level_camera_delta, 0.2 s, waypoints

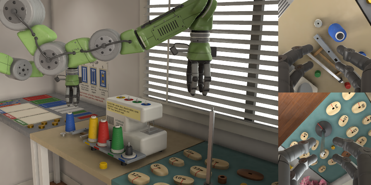R 185 215 1009, 0 100 0, -3 0 100, 30, tips 19 -23 147, 18 23 146, -18 23 146, -18 -23 146. L -343 428 1668, 0 100 -1, -1 1 100, 43, tips 18 29 147, 18 -29 147, -18 -30 147, -18 29 146. Base. Camera 606, 0 22 98, 100 -1 0

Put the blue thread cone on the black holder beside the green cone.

R500500500500500500501i500500500m500500500r500500500 L481516526501500501501t500499500i500500500m500500500r500500500 B500501500
